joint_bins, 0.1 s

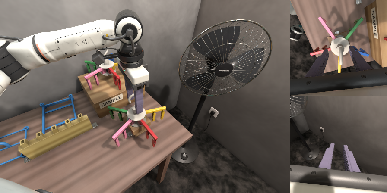R joints 103 112 -101 114 -102 43 10, 450 -563 216, 76 -7 -64, -9 -100 0, 28. L joints 88 39 -78 102 -90 101 -161, 456 166 188, 0 0 -100, 70 71 0, 64. Torso joints 373. Base. Head 18 44. Camera 148 26 546, 68 22 -69, 31 -95 0

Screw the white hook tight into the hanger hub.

128 128 128 128 128 128 128 55 128 128 128 127 128 128 127 128 128 128 128 128 128 128
